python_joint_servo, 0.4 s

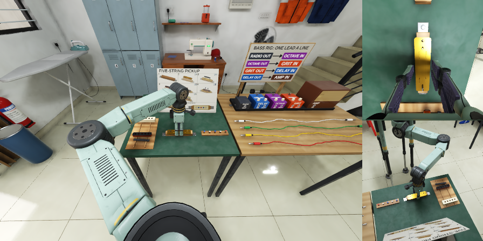R joints -43 93 85 103 86 94 37, 721 -78 35, 0 0 -100, -99 14 0, 42. Torso joints 619. Base. Camera 239 -13 549, 73 -12 -67, -16 -99 0
arm.servo_j([-0.744, 1.626, 1.488, 1.800, 1.501, 1.643, 0.654])
arm.gripper.move(0.042)
torso.move(0.619)
base.move(0.000, 0.000, 0.000)

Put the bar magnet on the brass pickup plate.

arm.servo_j([-0.884, 1.662, 1.427, 1.824, 1.447, 1.692, 0.793])
arm.gripper.move(0.017)
